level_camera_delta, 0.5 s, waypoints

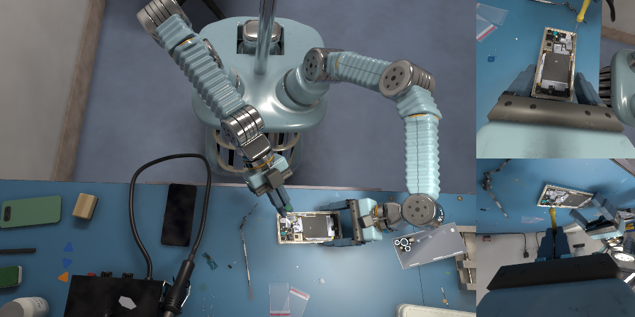R 119 830 174, 45 60 -67, 83 0 56, 8. L 238 907 146, -74 67 -2, -3 0 100, 77. Camera 930, 1 94 34, 100 -1 0

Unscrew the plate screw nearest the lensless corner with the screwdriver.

R504497500499588501492 L500500500500500500490
